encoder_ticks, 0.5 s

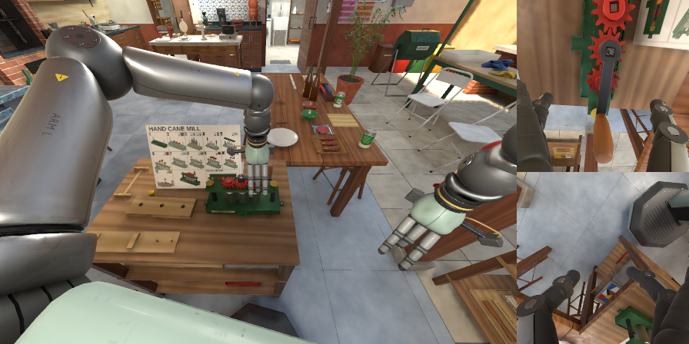R joints 133 63 -125 128 -81 16 7, 415 -320 232, 1 0 -100, -81 59 0, 61, tips 0 -40 145, 23 103 129, 0 38 147, -23 102 129. L joints 116 22 -117 96 -70 18 -3, 563 116 209, 6 2 -100, 97 24 7, 126, tips 0 74 146, 23 -98 133, 0 -73 147, -23 -101 130. Torso joints 744. Base. Camera 134 16 671, 68 15 -72, 22 -98 0
3557,2759,629,3505,1122,2235,2132,61,0,-40,145,23,103,129,0,38,147,-23,102,129,3368,2294,713,3143,1252,2254,2013,126,0,74,146,23,-98,133,0,-73,147,-23,-101,130,744,0,0,2048

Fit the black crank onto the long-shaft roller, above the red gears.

3557,2758,630,3505,1122,2236,2133,60,0,-40,145,23,103,128,0,39,147,-23,102,129,3421,2363,684,3158,1239,2324,1921,103,0,61,145,23,-102,129,0,-58,147,-23,-102,129,743,0,0,2048
